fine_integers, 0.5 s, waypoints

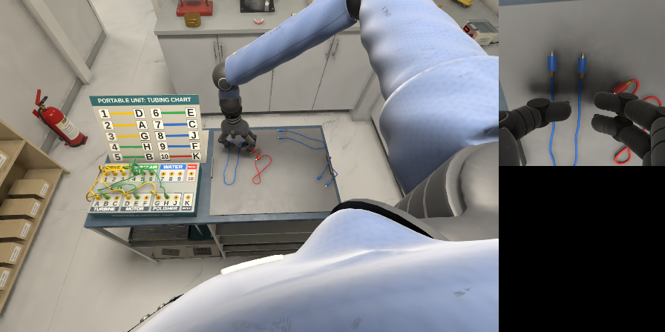R 694 -254 54, -5 -6 -100, -53 -84 7, 24, tips 0 -24 158, 15 23 160, -15 23 160. Base. Head -25 58. Camera 120 -36 899, 47 -22 -85, -43 -90 0
69450,-25427,5357,29532,-8545,-452,2440,0,-2410,15849,1517,2272,15985,-1517,2288,16007,0,0,0,-4414,10167

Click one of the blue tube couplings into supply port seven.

70893,-26161,3809,29504,-8624,-437,2485,0,-2447,15933,1517,2347,16002,-1517,2327,16007,0,2,-2,-4394,10165
